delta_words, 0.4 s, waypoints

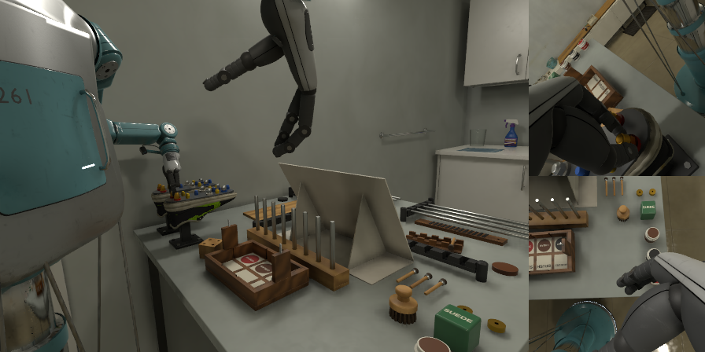R -20 -8 394, -68 66 32, 71 69 10, 96, tips 15 -12 123, 21 106 124, 4 106 125. L -325 231 1008, 1 100 0, -48 0 88, 3, tips 18 -34 124, 16 -60 125, 7 -45 63. Base. Camera 416, -1 18 98, 100 4 0

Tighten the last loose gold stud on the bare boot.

R right 0t500500500i500500500 L cw 20 tipleft 1 open 2t500502500i500498500m500500500 B500500500
